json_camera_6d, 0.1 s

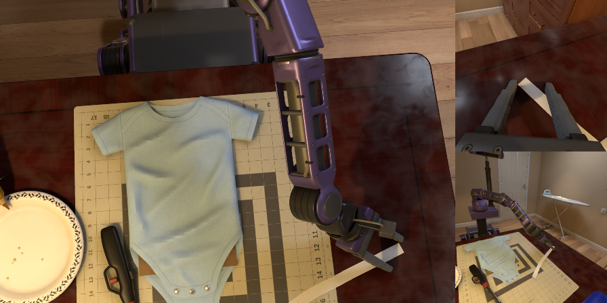R 309 190 954, 69 44 58, -41 89 -20, 49. Camera 1736, 0 -22 -98
{"arm": {"position": [0.309, 0.190, 0.954], "rotation": [0.599, 0.101, -0.794, -0.409, 0.891, -0.196], "gripper": 0.049}}

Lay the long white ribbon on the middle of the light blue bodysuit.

{"arm": {"position": [0.309, 0.190, 0.954], "rotation": [0.599, 0.102, -0.794, -0.409, 0.891, -0.195], "gripper": 0.009}}
